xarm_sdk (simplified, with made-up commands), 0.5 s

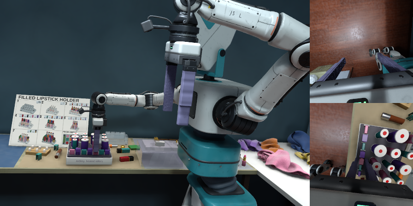R 464 -399 860, 0 0 -100, 3 -100 0, 25. L 306 398 1241, 0 0 -100, 0 -100 0, 128. Base. Camera 503 1075 1390, -21 -96 -18, -98 19 9
right.set_servo_cartesian([464.4, -398.7, 860.2, 179.8, 0.0, 1.7])
right.set_gripper_position(167)
left.set_servo_cartesian([305.9, 397.6, 1241.5, 179.9, -0.1, 0.1])
left.set_gripper_position(850)
base.move(0.0, 0.0, 0.0)

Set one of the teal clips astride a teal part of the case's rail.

right.set_servo_cartesian([463.7, -399.0, 908.3, 180.1, -0.2, 1.6])
right.set_gripper_position(280)
left.set_servo_cartesian([305.8, 397.6, 1241.5, 180.0, -0.1, 0.1])
base.move(0.2, 0.0, 0.0)
